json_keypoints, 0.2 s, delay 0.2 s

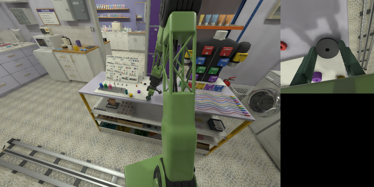R 658 -93 864, 11 18 -98, -87 49 -1, 51. Base. Head -16 40. Camera 22 172 1495, 74 -21 -64, -27 -96 0
{"arm": {"points": [645.4, -114.1, 981.4, 689.0, -110.1, 864.2, 627.6, -75.3, 863.8]}, "base": [0.0, 0.0, 0.000], "head": [-0.273, 0.697]}

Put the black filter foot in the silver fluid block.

{"arm": {"points": [666.8, -94.3, 1009.8, 703.9, -96.3, 891.2, 647.3, -64.6, 890.7]}, "base": [0.2, 0.1, 0.000], "head": [-0.274, 0.697]}
